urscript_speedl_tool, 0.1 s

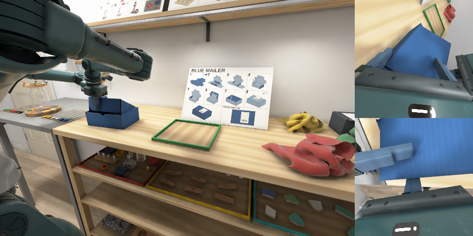R -407 215 803, -19 96 20, 92 25 -32, 0. L -385 212 904, 76 57 -30, 8 -54 -83, 110. Base. Camera 321, -1 34 94, 100 3 0

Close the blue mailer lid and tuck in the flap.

speedl(in_tool([0.000, 0.000, 0.000, 0.00, 0.00, 0.00]), a=5) # right
rq_move(255) # right
speedl(in_tool([0.000, 0.000, 0.000, 0.00, 0.00, 0.00]), a=5) # left
rq_move(0) # left
set_base([0.000, 0.000, 0.00])
